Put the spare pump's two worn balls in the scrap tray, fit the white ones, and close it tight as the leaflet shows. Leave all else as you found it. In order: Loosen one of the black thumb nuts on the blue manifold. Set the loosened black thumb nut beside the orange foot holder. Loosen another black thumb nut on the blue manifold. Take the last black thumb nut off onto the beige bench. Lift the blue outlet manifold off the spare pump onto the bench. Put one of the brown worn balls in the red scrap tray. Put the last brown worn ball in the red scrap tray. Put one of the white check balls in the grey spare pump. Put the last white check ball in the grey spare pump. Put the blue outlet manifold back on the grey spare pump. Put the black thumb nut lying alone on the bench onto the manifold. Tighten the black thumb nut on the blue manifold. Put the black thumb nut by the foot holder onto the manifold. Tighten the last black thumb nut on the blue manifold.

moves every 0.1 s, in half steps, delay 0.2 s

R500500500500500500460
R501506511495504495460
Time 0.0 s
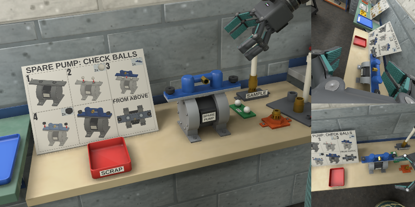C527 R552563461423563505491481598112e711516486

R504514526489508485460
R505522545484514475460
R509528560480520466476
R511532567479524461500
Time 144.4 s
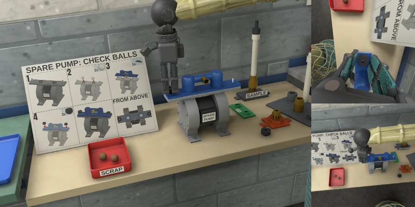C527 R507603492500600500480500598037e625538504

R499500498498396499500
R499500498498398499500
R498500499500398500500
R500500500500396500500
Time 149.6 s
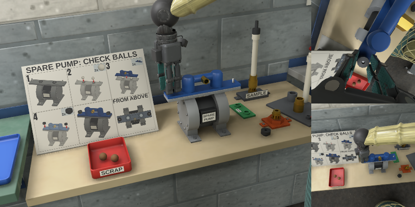C527 R507604492500600499545500411038e617504473

R501498498500492500500
R500498500500456500500e508510519
R500500500500418500500
R500500500500400500500
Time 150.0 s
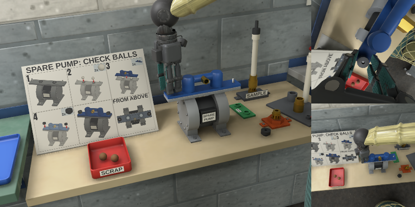C527 R507603491500600500557500418036e617505475

R500500500500396500500
R502500501500398500500
R500500500498396499500
R500500500498396499500
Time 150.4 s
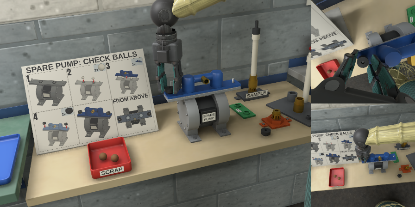C527 R507603492500600500598500481037e621514486

R500502500498398501500
R499500498499398502500
R500500500500396500500
R500500500500396500500
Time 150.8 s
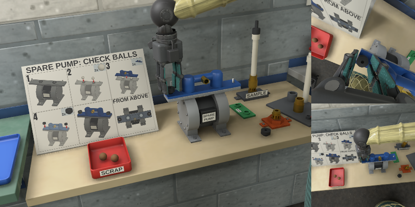C527 R507603492500600500583500556037e624525495

R498502499500398500500
R501500498500398500500
R501500498500396500500
R500500500498396499500
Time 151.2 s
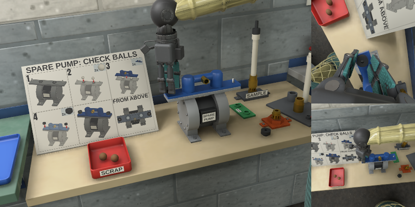C527 R507603492500600500519500598037e625534502

R500500500498396499500
R498500499500398500500
R499500498500398500500
R501500498500396500500
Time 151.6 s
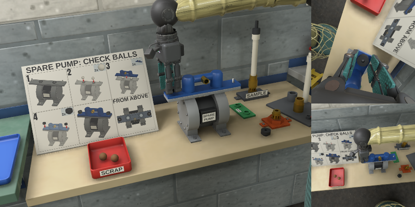C527 R507603492500600500445500583036e625543506

R500500500500396500500
R501500498500396500500
R499500498500396500500
R498502499500398500500
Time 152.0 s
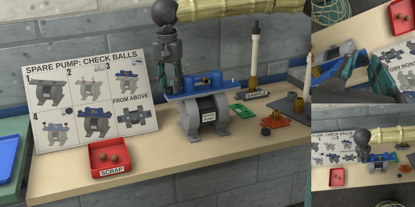C527 R507603492500600500402500519037e625551509

R500500500500398500500
R500500500500396500500
R500500500500402500500
R501502498500440500500
